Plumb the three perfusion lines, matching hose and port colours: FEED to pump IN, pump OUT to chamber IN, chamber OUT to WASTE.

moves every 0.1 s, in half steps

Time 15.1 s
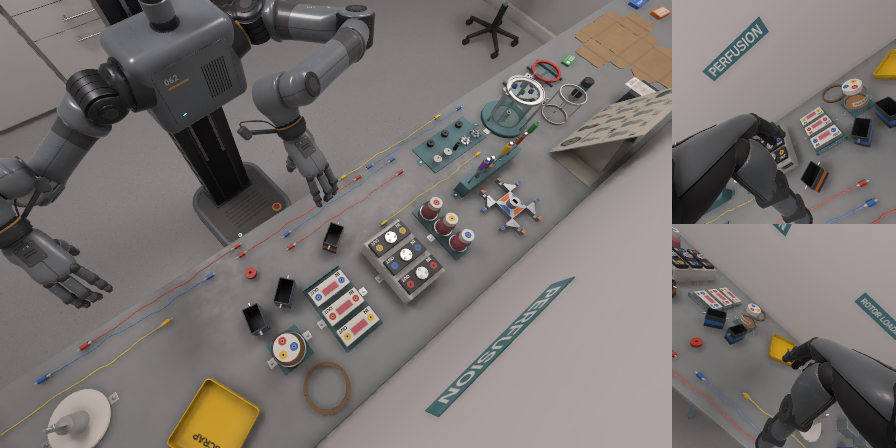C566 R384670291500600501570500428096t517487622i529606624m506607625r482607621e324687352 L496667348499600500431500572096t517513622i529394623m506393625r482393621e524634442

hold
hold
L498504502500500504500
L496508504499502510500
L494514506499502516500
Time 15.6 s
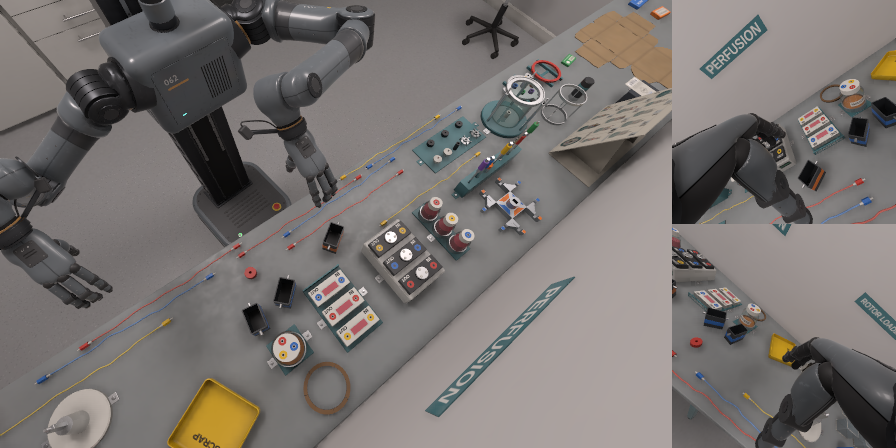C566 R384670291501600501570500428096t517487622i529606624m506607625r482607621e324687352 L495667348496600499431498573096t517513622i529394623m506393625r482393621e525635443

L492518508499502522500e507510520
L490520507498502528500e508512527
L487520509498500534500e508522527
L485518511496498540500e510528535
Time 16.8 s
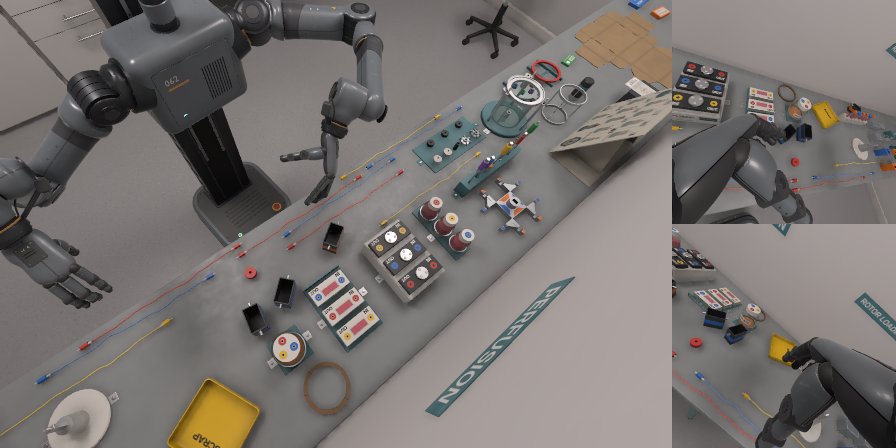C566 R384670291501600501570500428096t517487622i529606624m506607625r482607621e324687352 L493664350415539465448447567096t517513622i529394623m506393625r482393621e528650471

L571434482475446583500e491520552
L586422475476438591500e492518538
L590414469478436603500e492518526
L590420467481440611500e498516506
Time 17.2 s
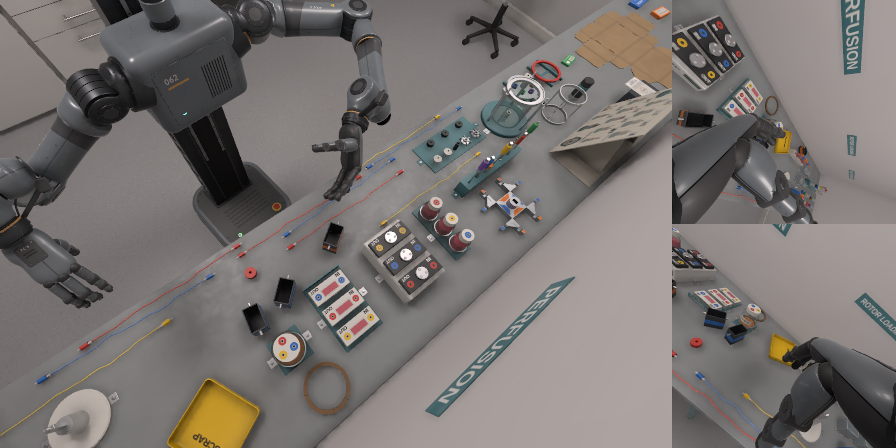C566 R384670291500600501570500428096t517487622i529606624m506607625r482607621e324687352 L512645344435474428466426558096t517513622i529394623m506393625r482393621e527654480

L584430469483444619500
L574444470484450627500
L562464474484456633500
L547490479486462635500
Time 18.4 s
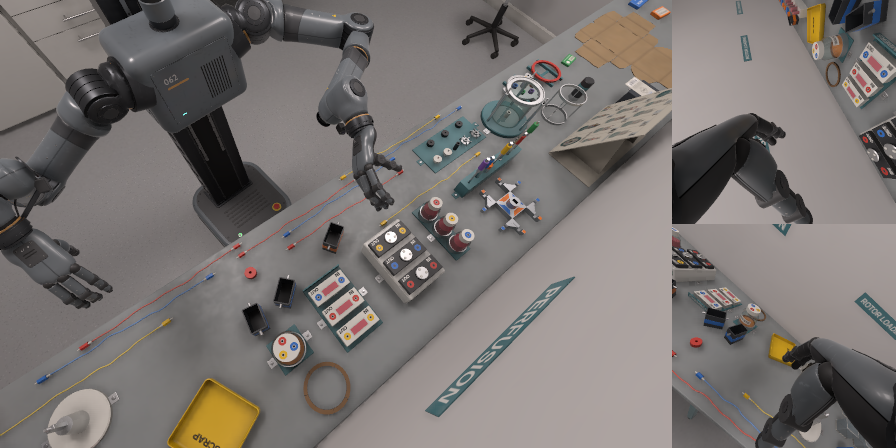C566 R384670291500600501570500428096t517487622i529606624m506607625r482607621e324687352 L546658345577553463535513593096t517513622i529394623m506393625r482393621e528656470

L526534566499452588500e498466538
L524518568495452578500e495462542
L520510567496452572500e495460542
L516502563496454566500e492468538
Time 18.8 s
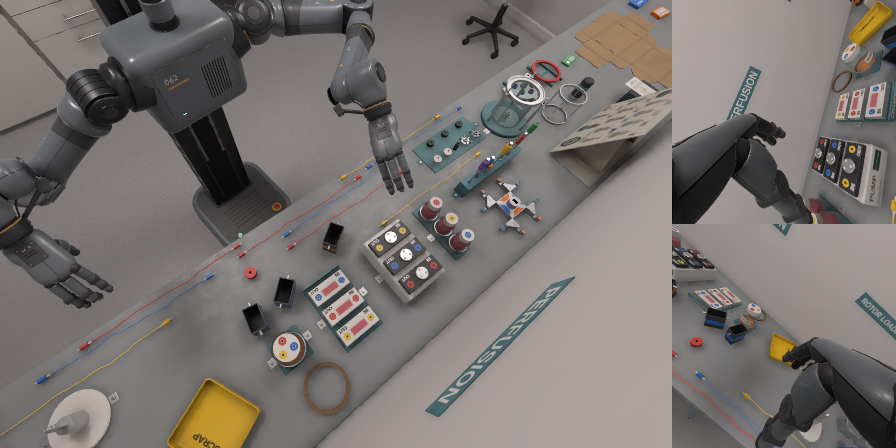C566 R384670292500600501570500428096t517487622i529606623m506607625r482607621e324687352 L550665360540590483488523597096t517513622i529394623m506393625r482393621e527648479

L513494555495456558500e490464533
L507494551495460550500e488466537
L503488546495464544500e488472533
L500486540496468540500e488476527
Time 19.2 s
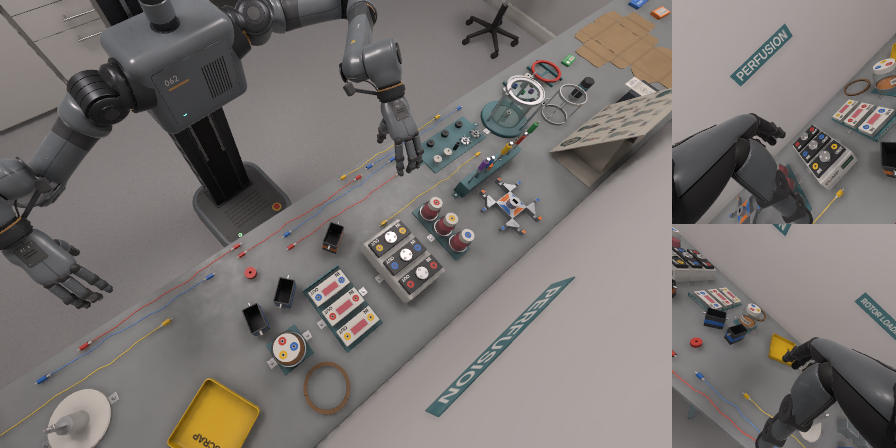C566 R384670291501600501570500428096t517487622i529606623m506607625r482607621e324687352 L550664372506599487451515586096t517513622i529394623m506393625r482393621e525641487

L500488532496472534500
L498490526496476528500
L497490522497482524500
L497492518499486518500
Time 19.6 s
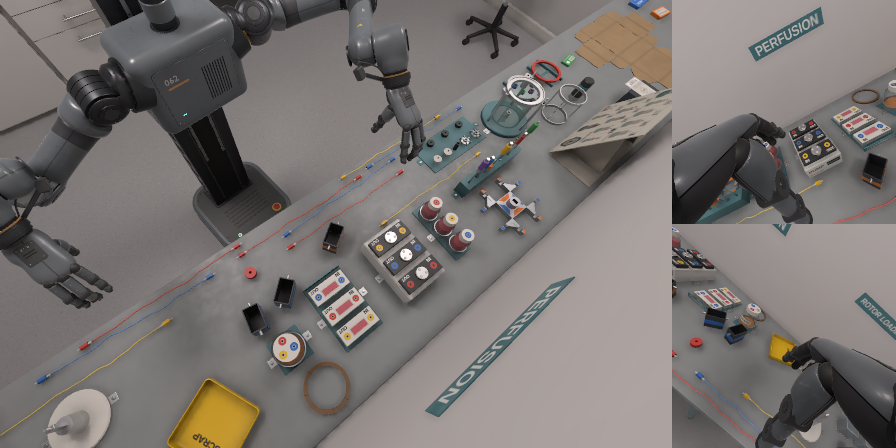C566 R384670291500600501570500428096t517487622i529606623m506607625r482607621e324687352 L549661378486598483434504575096t517513622i529394623m506393625r482393621e522637492

L499494512499490512500
L500498506
L500500502500498502500
hold
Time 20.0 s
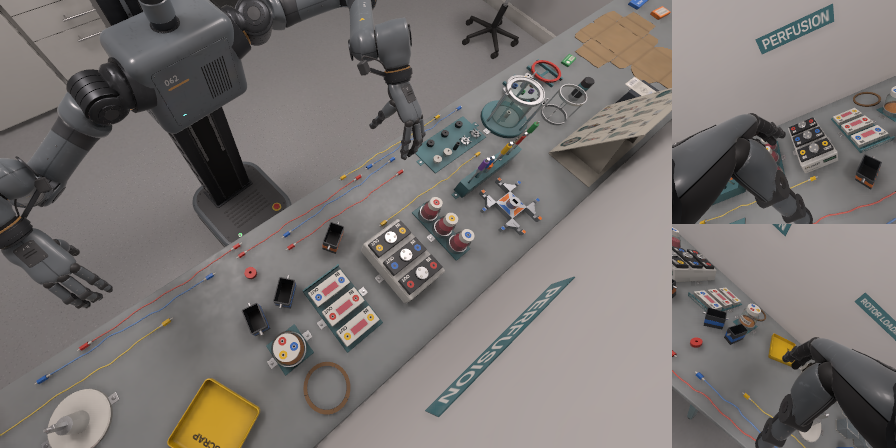C566 R384670291500600501570500428096t517487622i529606623m506607625r482607621e324687352 L549660379481596482431500572096t517513622i529394623m506393625r482393621e522637493

hold
hold
R506498500
R522496499500496498500
R542494499500492494500
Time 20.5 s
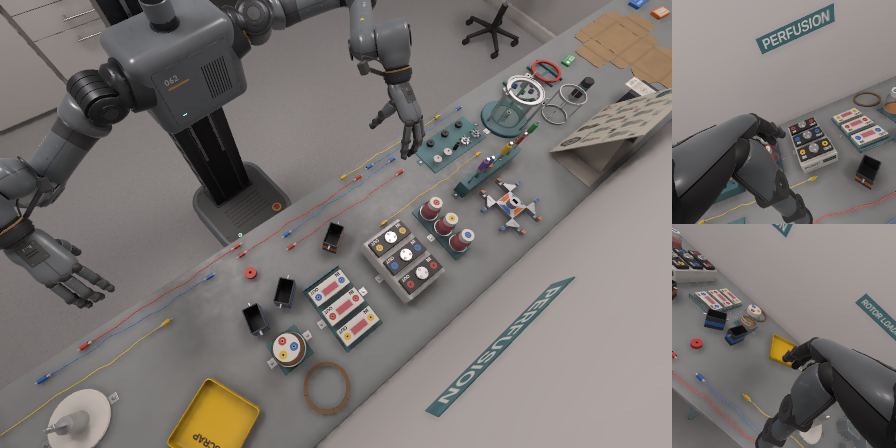C566 R386670291501600501570500429096t517487622i529606623m506607625r482607621e324686350 L549660379481596482430500572096t517513622i529394623m506393625r482393621e522637493

R564492498500490492500
R582490499502488492500
R596486504502486492500
R606484508503486490500e539476452
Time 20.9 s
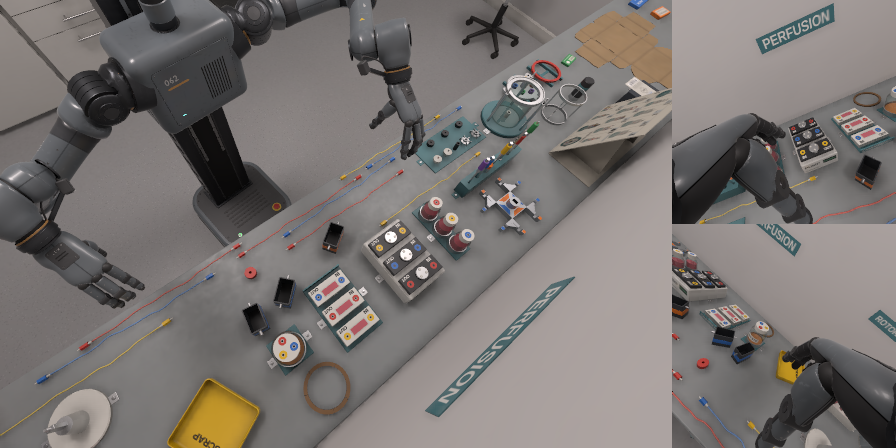C566 R403668291506600503577497436096t517487622i529606623m506607625r482607621e329682343 L549660379481597482430500572096t517513622i529394623m506393625r482393621e522637493

R613482515505486490500e541470450 L500500500
R617482521504486492500e539460450
R617484525504486494500e537454452
R611486527506490494500e537450456
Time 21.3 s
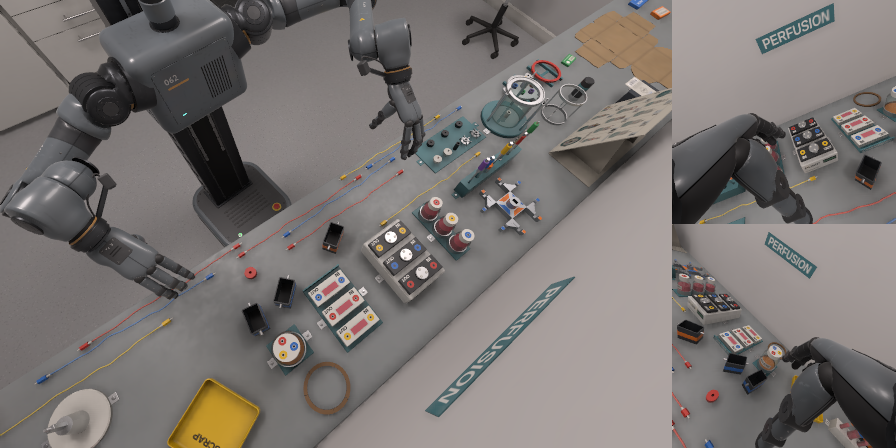C566 R429664295510599507583496444096t517487622i529606623m506607625r482607621e338673331 L549660379481597482430500572096t517513622i529394623m506393625r482393621e522636493

R601488526506494494500e534442462
R589490521506498496500e530438468
R575494517506502498500e526436473
R562496508506506498500e519438481
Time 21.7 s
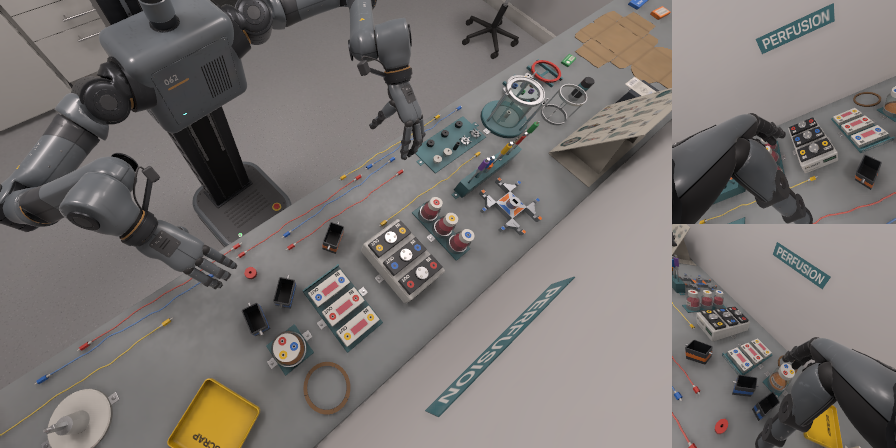C566 R449662300511599513584498446096t517487622i529606623m506607625r482607621e345659323 L549660379481597482430500572096t517513622i529394623m506393625r482393621e522636493

R548498499506508498500e515436487
R537498490506512496500e506440492
R525496483506516496500e502444500
R515494481504516496500e500448502
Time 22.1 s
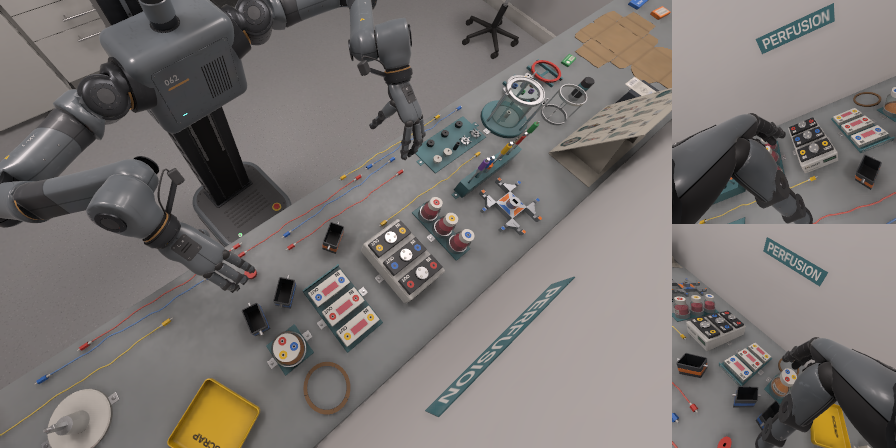C566 R458662299513598517579500439096t517487622i529606623m506607625r482607621e347646321 L549660379481596482430500572096t517513622i529394623m506393625r482393621e522636493

R507496476504516496500e494454506
R503496476504514496500e496462506
R499494478502512496500e496472506
R497494482502510496500e494480506
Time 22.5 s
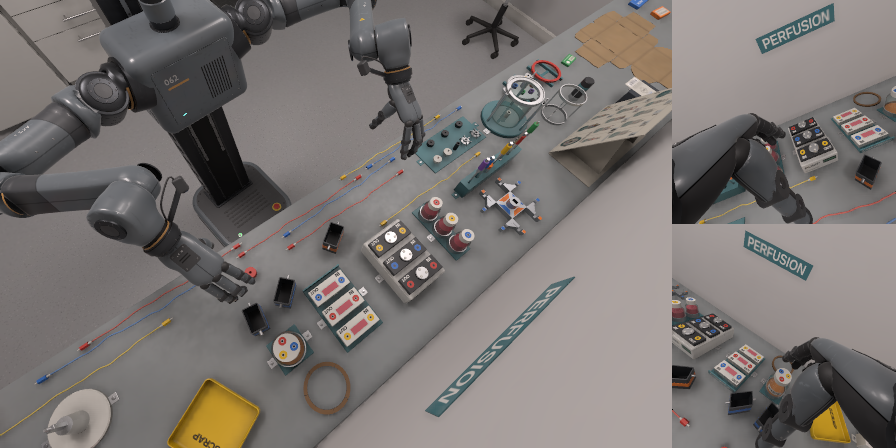C566 R459661294517597518572500431096t517487622i529606623m506607625r482607621e347638322 L549660379481596482430500572096t517513622i529394623m506393625r482393621e522636493

R499496488502508496500e496488504
R498498494e500492502
hold
hold
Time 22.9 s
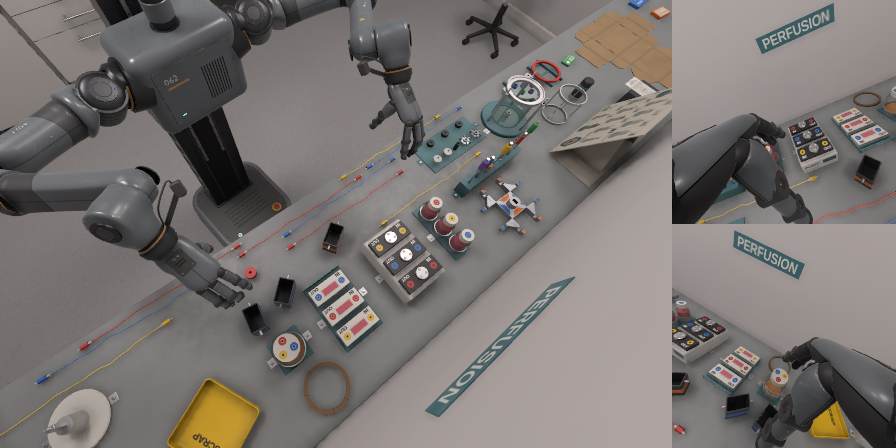C566 R459660292519597518569500428096t517487622i529606623m506607625r482607621e346636323 L549660379481596482430500572096t517513622i529394623m506393625r482393621e522636493

hold
R500498502 L500496500
R500486502e500484500 L500484500e500482500
R500470500e500468500 L500470500e500464500
R500462500e500460500 L498462500e500458500
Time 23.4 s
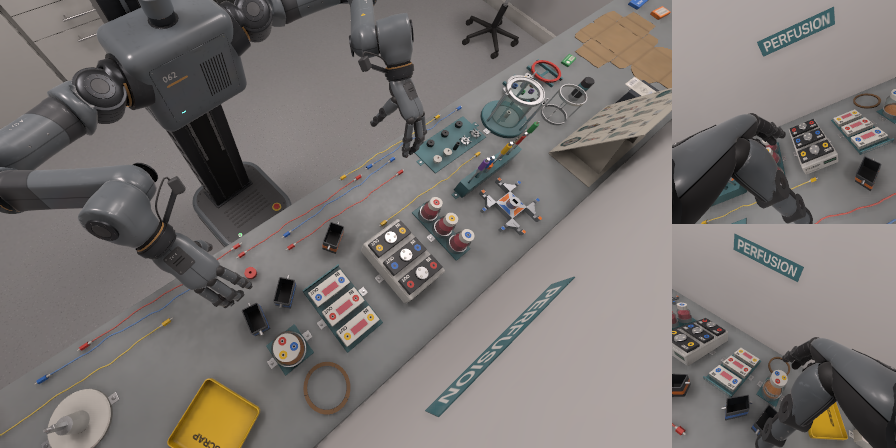C566 R459657292519597518569500428096t517487622i529606623m506607625r482607621e346632323 L549657379481596482431500572096t517513622i529394623m506393625r482393621e522633493

R498466502e500466500 L498468502e500466500
R498480500e500480500 L500480500e500480500
hold
hold
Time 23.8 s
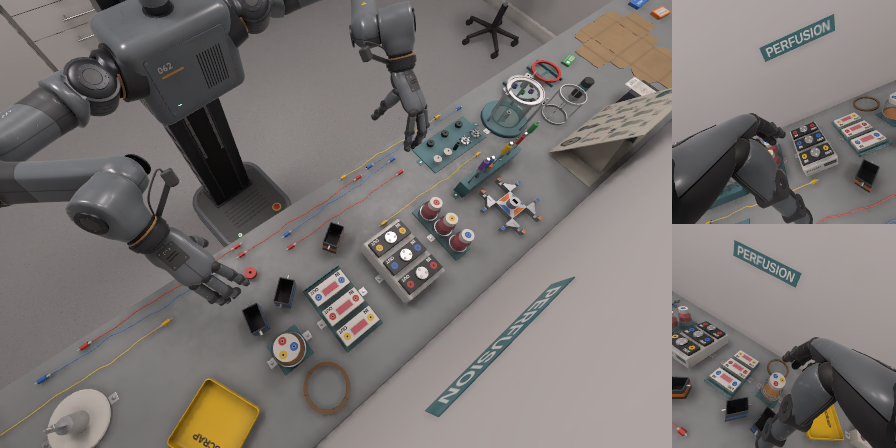C566 R458652292519597518570500428096t517487622i529606623m506607625r482607621e346627323 L549652379481596482430500572096t517513622i529394623m506393625r482393621e522628493

L500500500
hold
R500498502
B496500495
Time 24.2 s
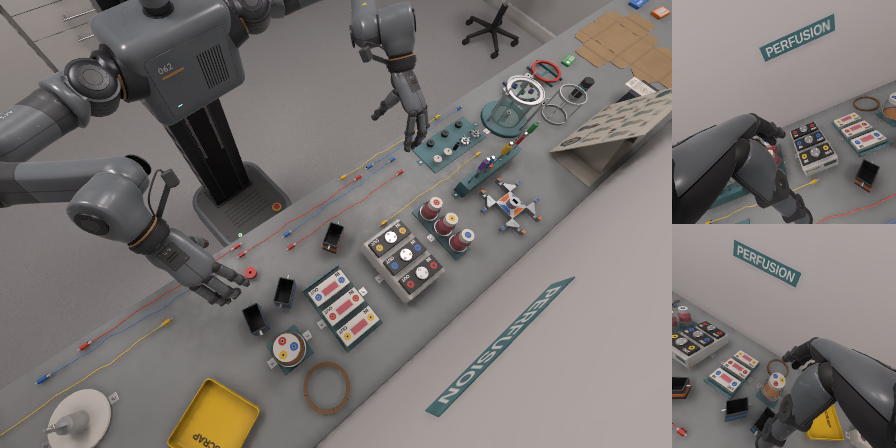C566 R458652292519597518569500428096t517487622i529606623m506607625r482607621e346628323 L549652379481596482431500572096t517513622i529394623m506393625r482393621e522628493

B485500483
R496498502 B470501465
R488494505 L490494503 B457502449
R482490507 B448503438
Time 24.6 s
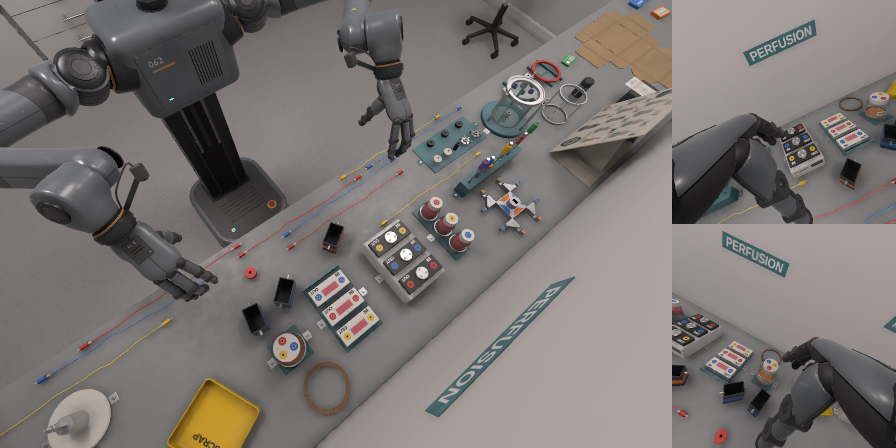C566 R438653295520597517563501422096t517487622i529606623m506607625r482607621e327627338 L536653373479596484438499578096t517513622i529394623m506393625r482393621e518628490

R486492507 L486490507 B443503435
L498496504 B443504436
B448503441
B456502451
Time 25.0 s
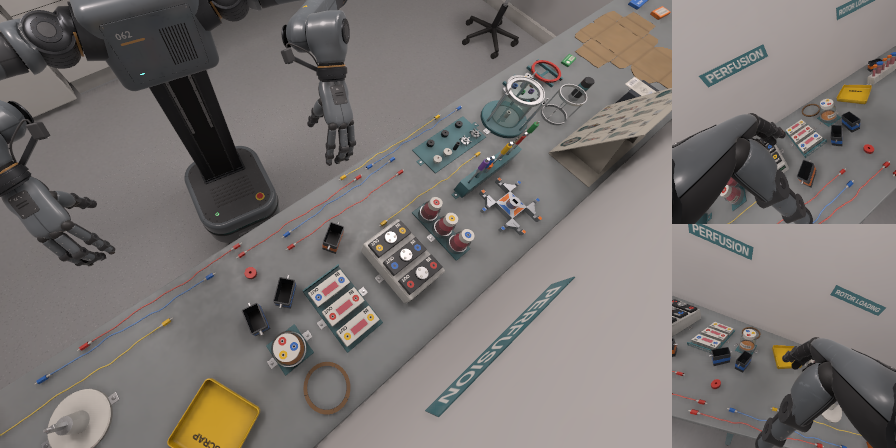C566 R390652312524596512546500411096t517487622i529606623m506607625r482607621e292627374 L502652369477597488454500589096t517513622i529394623m506393625r482393621e510628485

B468501466
B482501481
R508504492 L506504496 B496501492
L510506495 B508500489
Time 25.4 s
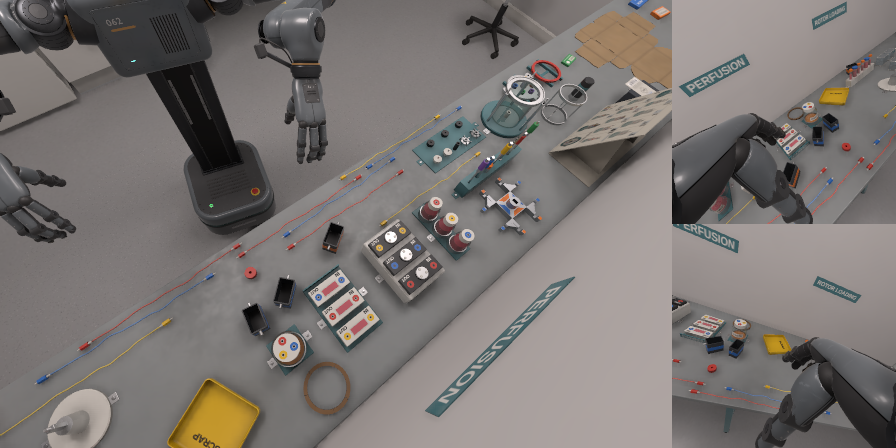C566 R375651320525596510539499408096t517487622i529606623m506607625r482607621e282627389 L490651369476597489461501592096t517513622i529394623m506393625r482393621e507628484

B517500474
R500504494 L500504492 B525500456
B531499444
R490502497 L490500493 B537498433
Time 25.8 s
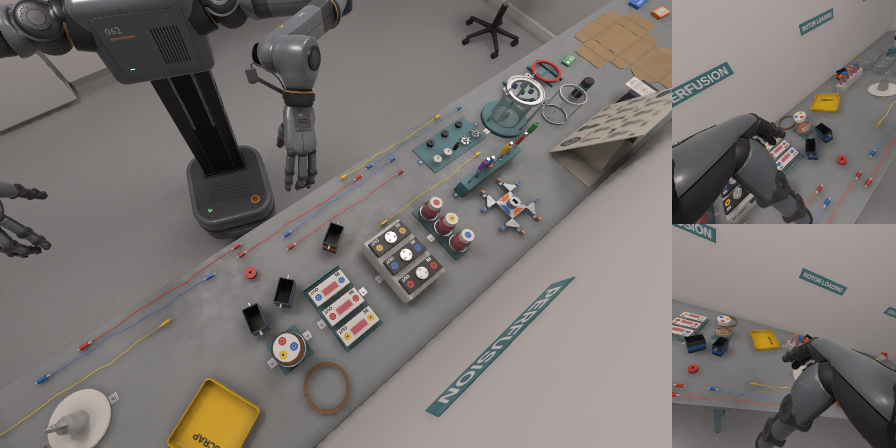C566 R363652311525597507529500404096t517487622i529606623m506607625r482607621e276627389 L483652348475596492471500596096t517513622i529394623m506393625r482393621e510628461

B540497428
B542497427
B543497428
B541497431
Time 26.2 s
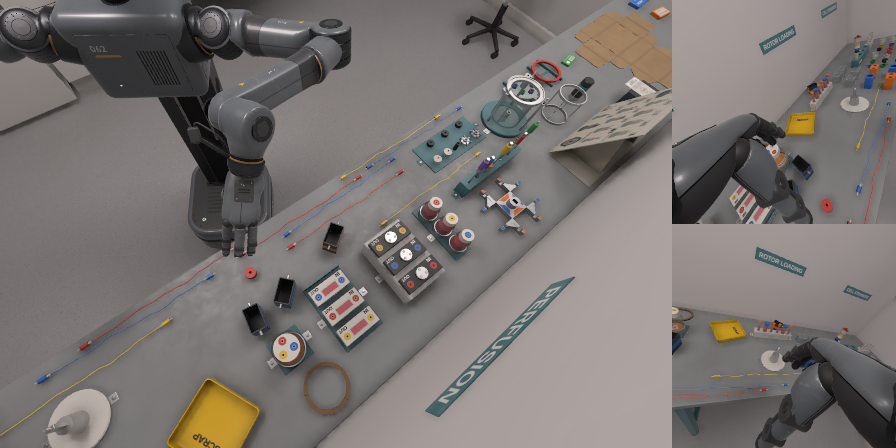C566 R331652300526597502508500400096t517487622i529606623m506607625r482607621e264627396 L457652309474596498492500600096t517513622i529394623m506393625r482393621e508628414

B537497437
B532498447
B525499461
R504496504 L506496506 B517499474
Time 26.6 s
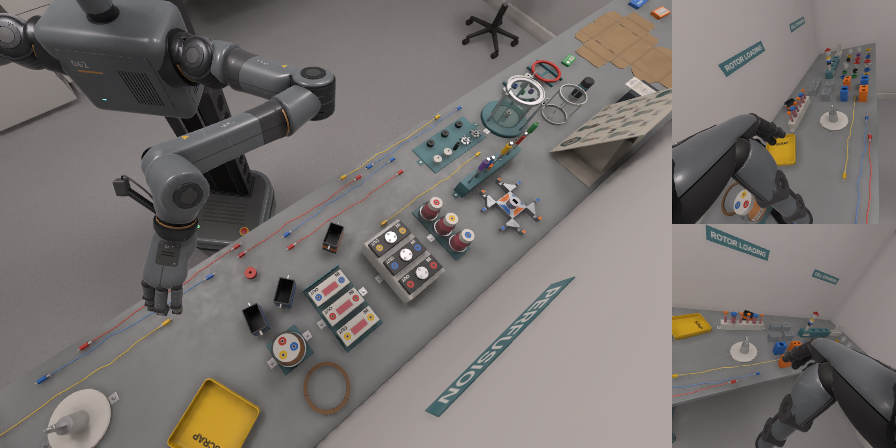C566 R306653296526596498491500400096t517487622i529606623m506607625r482607621e257627402 L431652284474597503509500600096t517513622i529394623m506393625r482393621e500628379

R508496504 B508499487
R508496504 L508498506 B507499501
L504498506 B516500513
B531500523
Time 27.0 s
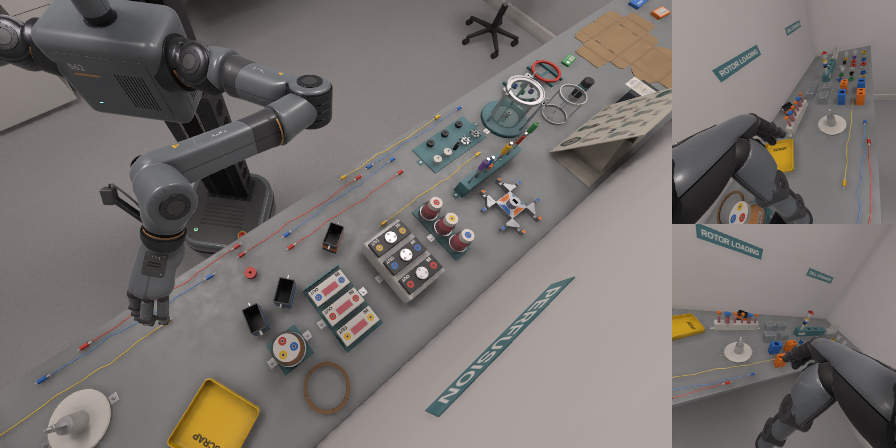C566 R305651294526596497490499401096t517487622i529606623m506607625r482607621e256627398 L429651281474597502510501599096t517513622i529394623m506393625r482393621e499628373

R501506486 L501508488 B544501531
R501510480 B552501536
B554502537
L504500500500500500500 B550501534
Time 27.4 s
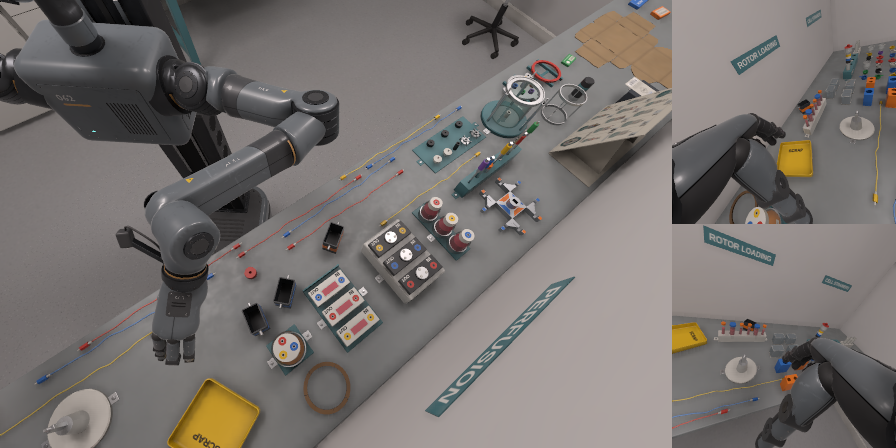C566 R318653262526597500500500400096t517487622i529606623m506607625r482607621e259628364 L443653262474597500500500600096t517513622i529394623m506393625r482393621e503628364

B542501528
B531500520
B516500512
R496496506 L496496506
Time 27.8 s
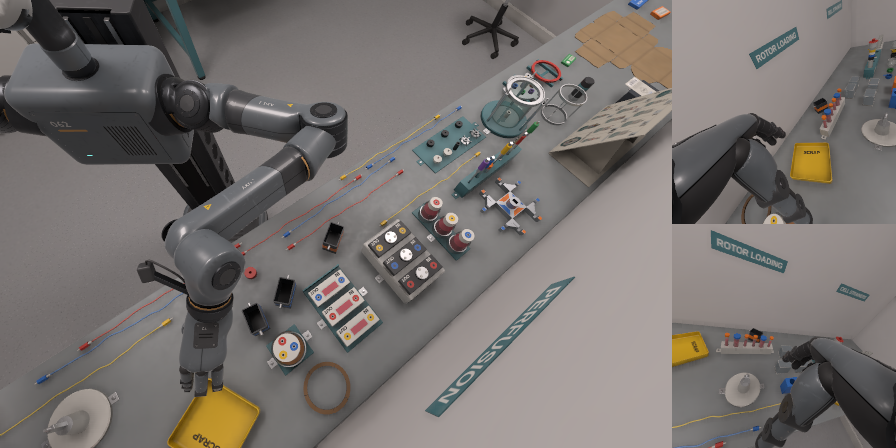C566 R328653244526597502506500400096t517487622i529606623m506607625r482607621e263628342 L454653252474597499494500600096t517513622i529394623m506393625r482393621e506628358

hold
hold
R500500502
hold
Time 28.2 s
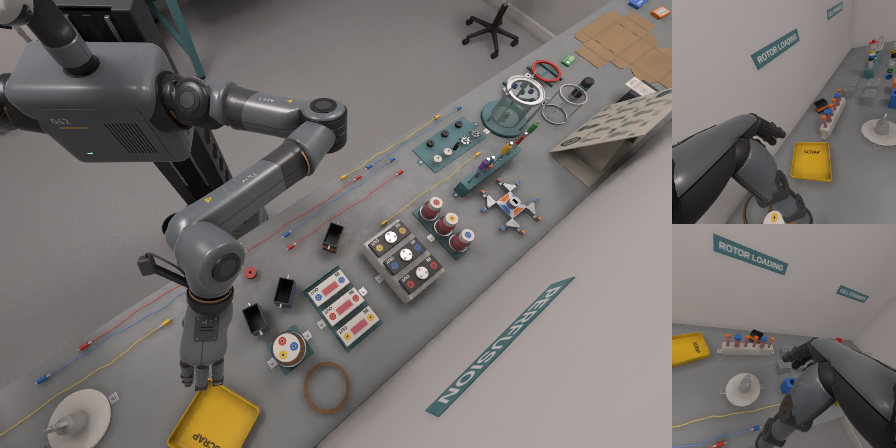C566 R328652247526597501506500400096t517487622i529606623m506607625r482607621e262628343 L453652255474597498494500600096t517513622i529394623m506393625r482393621e506628358

hold
hold
hold
hold
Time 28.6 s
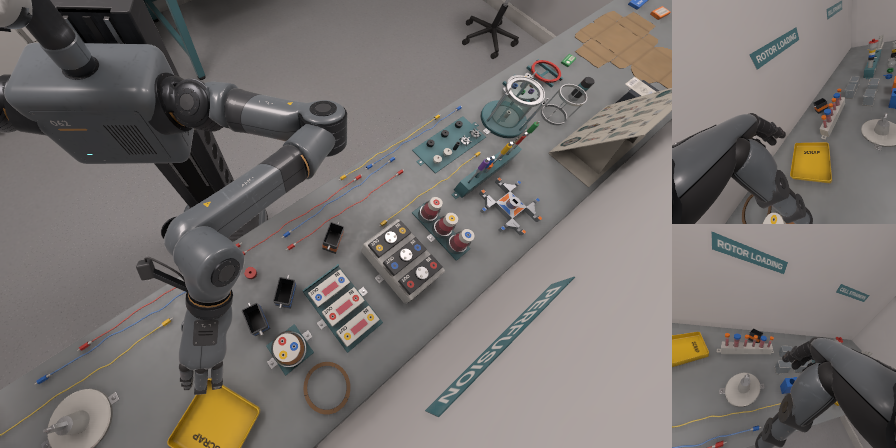C566 R328652246526597501506500400096t517487622i529606623m506607625r482607621e262628343 L453652254474597498494500600096t517513622i529394623m506393625r482393621e506628358

hold
Rm500498500
Rm500481499r501490501
Rm500456486r504458495
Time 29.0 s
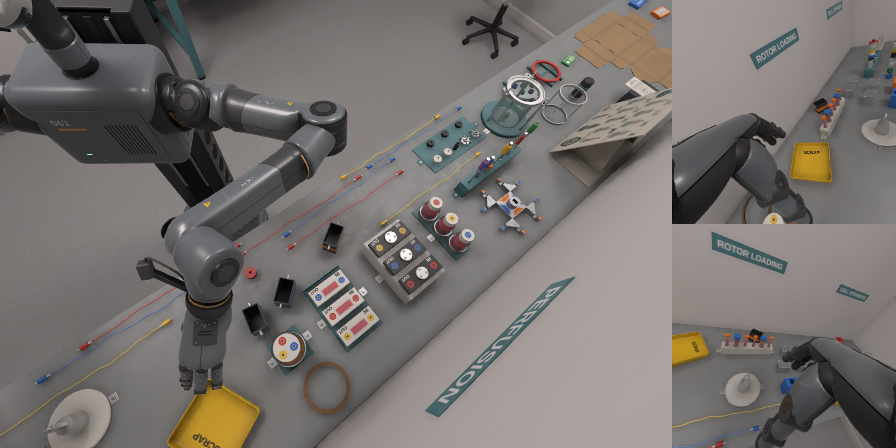C566 R328652246526597502506500400096t517487622i529606623m506602625r482605621e262628343 L453652254474597498494500600096t517513622i529394623m506393625r482393621e506628358

Ri500499500m500444464r505437468
Rm500457457r504448448
Rm500481468r501475453
Rm500495486
